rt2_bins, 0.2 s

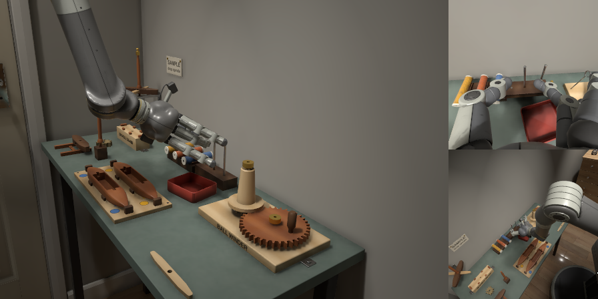R 657 -239 133, 76 -44 -48, -53 -85 -5, 44, tips 0 -35 176, 30 124 157, 0 32 178, -30 124 157. Camera -192 -753 454, 84 43 -34, 46 -89 3

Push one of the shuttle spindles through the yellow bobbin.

0 133 123 128 118 124 141 182 128 128 128 128 128 128 128 128 128 128 128 128
